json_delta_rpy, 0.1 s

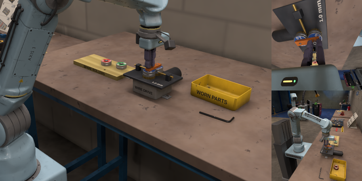R 463 -189 108, 1 0 -100, -100 -2 -1, 10. Camera -308 -804 478, 68 59 -43, 66 -75 2

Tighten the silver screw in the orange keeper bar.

{"arm": {"position": {"x": 0.6, "y": 0.8, "z": -0.2}, "rotation": {"roll": -0.1, "pitch": 0.0, "yaw": -11.3}, "grip": 0.00}}
